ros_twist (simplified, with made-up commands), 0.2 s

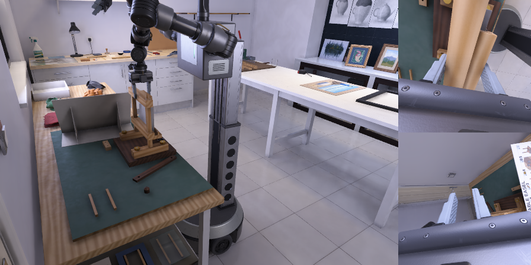R 554 -283 714, 60 62 -51, -1 -63 -78, 30. L 413 43 322, 1 0 -100, -100 -9 -1, 62. Base. Camera 712 1338 736, -39 -81 -43, -90 43 1

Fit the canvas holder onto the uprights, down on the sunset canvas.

right_twist: {linear: {x: 0.000, y: 0.000, z: 0.000}, angular: {x: 0.00, y: 0.00, z: 0.00}}
right_gripper: {position: 0.030}
left_twist: {linear: {x: 0.002, y: 0.000, z: -0.022}, angular: {x: 0.00, y: 0.00, z: 0.00}}
left_gripper: {position: 0.052}
cmd_vel: {linear: {x: 0.000, y: 0.000}, angular: {z: 0.00}}
